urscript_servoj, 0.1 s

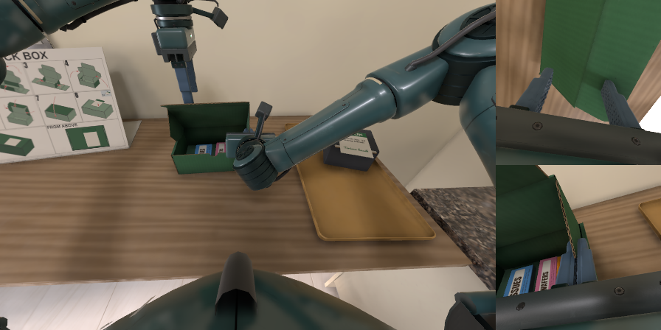R joints 113 13 -121 119 -153 86 125, 525 -25 996, 96 1 -28, 0 -100 -4, 1. L joints 115 18 -92 62 -70 106 -41, 532 111 1107, -1 0 -100, -100 -5 1, 64. Torso joints 327. Base. Camera 112 -4 1260, 73 -3 -68, -5 -100 0
servoj([1.9739, 0.2299, -2.1140, 2.0729, -2.6745, 1.5023, 2.1780]) # right
rq_move(252) # right
servoj([2.0062, 0.3141, -1.6130, 1.0843, -1.2295, 1.8520, -0.7093]) # left
rq_move(107) # left
set_torso([0.327])
set_base([0.000, 0.000, 0.0000])

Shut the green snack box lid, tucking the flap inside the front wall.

servoj([1.9768, 0.2340, -2.1086, 2.0705, -2.6587, 1.4920, 2.1698]) # right
rq_move(255) # right
servoj([1.9828, 0.3250, -1.6353, 1.1173, -1.1958, 1.8471, -0.6896]) # left
rq_move(135) # left
set_torso([0.326])
set_base([0.000, 0.000, 0.0005])
